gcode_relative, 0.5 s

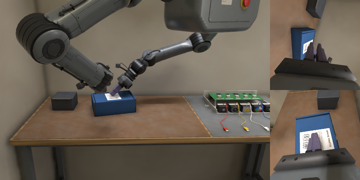R 499 120 97, 23 69 -68, 95 -31 1, 0. L 404 249 186, 83 -27 -48, 46 -15 88, 14. Base. Camera -525 666 522, 78 -53 -33, -56 -83 1

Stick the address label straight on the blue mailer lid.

T1 G91 G1 X-34.3 Y12.1 Z7.1
